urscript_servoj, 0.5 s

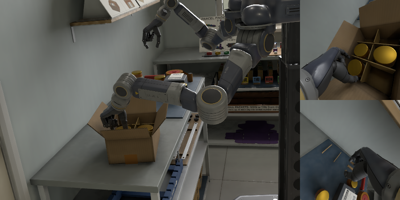R joints 64 71 -44 97 59 -100 14, 497 -381 312, 0 0 -100, 100 -5 0, 22, tips 15 21 124, 15 73 125, 6 44 74, -10 40 66, -22 39 59. L joints 48 64 -72 72 77 -65 -27, 592 222 114, -3 -2 -100, -74 68 1, 47, tips 15 -4 125, 15 -88 126, 6 -44 70, -10 -40 62, -21 -39 56. Torso joints 549. Base. Camera 297 1455 668, 12 -94 -33, -99 -9 -11
servoj([1.1188, 1.2466, -0.7664, 1.6975, 1.0236, -1.7489, 0.2416]) # right
rq_move(197) # right
set_thumb([0.015, 0.021, 0.124]) # right
set_index([0.015, 0.073, 0.125]) # right
set_middle([0.006, 0.044, 0.074]) # right
set_ring([-0.010, 0.040, 0.066]) # right
set_little([-0.022, 0.039, 0.059]) # right
servoj([0.8362, 1.1168, -1.2517, 1.2567, 1.3445, -1.1374, -0.4707]) # left
rq_move(130) # left
set_thumb([0.015, -0.004, 0.125]) # left
set_index([0.015, -0.088, 0.126]) # left
set_middle([0.006, -0.044, 0.070]) # left
set_ring([-0.010, -0.040, 0.062]) # left
set_little([-0.021, -0.039, 0.056]) # left
set_torso([0.549])
set_base([0.000, 0.000, 0.0000])

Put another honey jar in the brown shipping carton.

servoj([1.1563, 1.1996, -0.8036, 1.6984, 0.9248, -1.7213, 0.3051]) # right
rq_move(181) # right
set_thumb([0.015, 0.017, 0.124]) # right
set_index([0.015, 0.077, 0.125]) # right
set_little([-0.021, 0.039, 0.059]) # right
servoj([0.8255, 1.2830, -1.1766, 1.2983, 1.4368, -1.2690, -0.3767]) # left
rq_move(118) # left
set_thumb([0.015, -0.001, 0.125]) # left
set_index([0.015, -0.092, 0.126]) # left
set_middle([0.006, -0.043, 0.073]) # left
set_ring([-0.010, -0.039, 0.065]) # left
set_little([-0.021, -0.039, 0.059]) # left
set_torso([0.548])
set_base([0.000, 0.000, -0.0001])
